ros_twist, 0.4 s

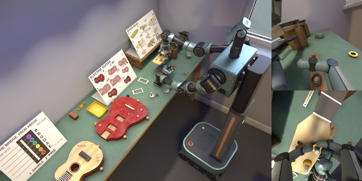R 677 -121 142, 0 -1 -100, -83 -56 0, 12, tips 0 -17 129, 12 7 127, -12 18 131. L 584 -128 60, 8 -98 -19, -96 -2 -28, 56, tips 0 -28 106, 12 -103 129, -12 -100 131. Base. Camera -264 1227 1497, 48 -47 -74, -75 -66 -6

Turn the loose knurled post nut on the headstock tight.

right_twist: {linear: {x: 0.001, y: 0.002, z: 0.002}, angular: {x: 0.01, y: 0.01, z: 1.78}}
right_gripper: {position: 0.024}
right_thumb: {thumb_x: 0.000, thumb_y: -0.018, thumb_z: 0.002}
right_index: {index_x: 0.000, index_y: 0.022, index_z: 0.001}
right_middle: {middle_x: 0.000, middle_y: 0.015, middle_z: 0.002}
left_twist: {linear: {x: 0.000, y: 0.000, z: 0.000}, angular: {x: 0.00, y: 0.00, z: 0.00}}
left_gripper: {position: 0.058}
left_thumb: {thumb_x: 0.000, thumb_y: 0.000, thumb_z: 0.000}
left_index: {index_x: 0.000, index_y: 0.000, index_z: 0.000}
left_middle: {middle_x: 0.000, middle_y: 0.000, middle_z: 0.000}
cmd_vel: {linear: {x: 0.000, y: 0.000}, angular: {z: 0.000}}
